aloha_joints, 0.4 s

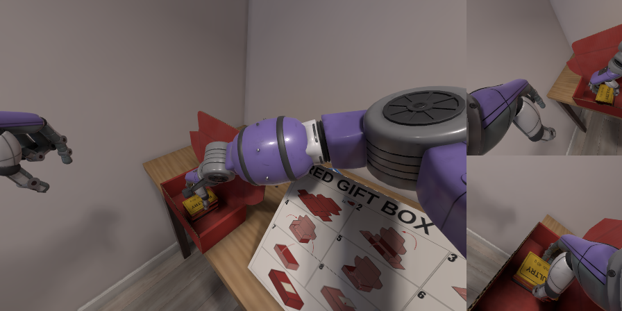R joints 128 3 -117 85 70 -37 52, 536 147 59, 2 -2 -100, 70 72 0, 51, tips 15 12 125, 21 78 126, 4 78 125, -13 79 122. L joints 80 110 -25 141 84 -68 55, 383 336 284, 14 2 -99, -97 -17 -14, 30, tips 15 -16 125, 15 -78 126, 6 -43 74, -10 -40 66. Torso joints 392. Base. Head 6 34. Camera 187 9 469, 82 8 -57, 10 -100 0
[1.400, 1.918, -0.443, 2.453, 1.459, -1.191, 0.956, 0.31, 0.015, -0.016, 0.125, 0.015, -0.078, 0.126, 0.006, -0.043, 0.074, -0.010, -0.040, 0.066, 2.243, 0.061, -2.039, 1.492, 1.214, -0.652, 0.915, 0.53, 0.015, 0.012, 0.125, 0.021, 0.078, 0.126, 0.004, 0.078, 0.125, -0.013, 0.079, 0.122, 0.392, 0.000, 0.000, 0.000, 0.099, 0.600]

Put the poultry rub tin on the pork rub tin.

[1.393, 1.923, -0.444, 2.455, 1.456, -1.182, 0.958, 0.31, 0.015, -0.015, 0.124, 0.015, -0.078, 0.125, 0.006, -0.043, 0.074, -0.010, -0.040, 0.065, 2.229, 0.059, -2.045, 1.487, 1.194, -0.645, 0.924, 0.38, 0.017, 0.042, 0.118, 0.020, 0.063, 0.123, 0.004, 0.068, 0.123, -0.012, 0.075, 0.121, 0.393, 0.000, 0.000, 0.000, 0.098, 0.600]
